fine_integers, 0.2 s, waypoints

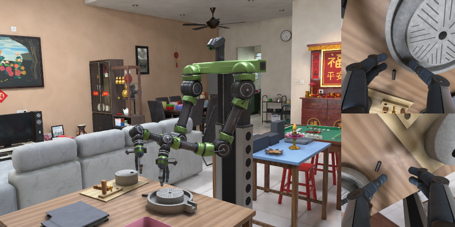R 580 -168 943, 0 -1 -100, -42 -91 1, 45, tips 0 -32 146, 12 30 147, -12 30 147. L 545 17 904, 0 -1 -100, 83 56 -1, 45, tips 0 32 145, 12 -31 147, -12 -31 147. Base. Camera 1607 1353 1502, -64 -76 -12, -76 65 -3
57953,-16830,94345,30616,-6773,25,4490,0,-3175,14564,1151,3007,14701,-1152,3042,14687,54467,1748,90439,14687,27736,-139,4546,0,3165,14534,1152,-3091,14651,-1151,-3091,14651,0,0,0

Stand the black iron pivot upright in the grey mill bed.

58235,-17358,94062,30674,-6796,-61,4495,0,-3181,14559,1152,3019,14695,-1151,3054,14680,54691,1291,90260,14719,27789,-68,4596,0,3192,14538,1152,-3138,14677,-1151,-3138,14677,2212,-4451,-47
